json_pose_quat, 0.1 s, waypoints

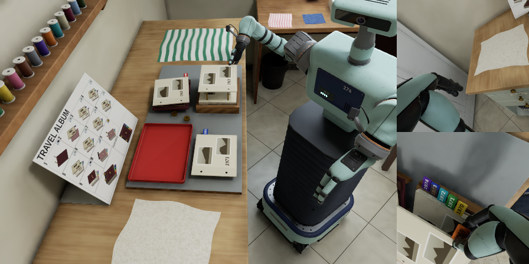R 230 -454 1030, 88 47 -2, -2 0 -100, 0, tips 14 38 103, 20 48 105, 6 48 104. L 497 259 1205, 0 0 -100, -100 0 0, 81, tips 13 10 103, 18 -89 104, 3 -90 105. Base. Camera 903 391 1798, -32 -58 -75, -82 56 -8
{"right": {"position": [0.230, -0.454, 1.030], "rotation": [0.602, -0.610, 0.371, -0.358], "gripper": 0.000, "thumb": [0.014, 0.038, 0.103], "index": [0.020, 0.048, 0.105], "middle": [0.006, 0.048, 0.104]}, "left": {"position": [0.497, 0.259, 1.205], "rotation": [0.001, 0.708, -0.706, 0.000], "gripper": 0.081, "thumb": [0.013, 0.010, 0.103], "index": [0.018, -0.089, 0.104], "middle": [0.003, -0.090, 0.105]}, "base": [0.000, 0.000, 0.000]}

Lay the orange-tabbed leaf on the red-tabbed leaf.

{"right": {"position": [0.255, -0.471, 1.030], "rotation": [0.602, -0.609, 0.370, -0.358], "thumb": [0.022, 0.079, 0.065], "index": [0.013, 0.019, 0.087], "middle": [0.003, 0.027, 0.089]}, "left": {"rotation": [0.001, 0.707, -0.707, 0.000]}}
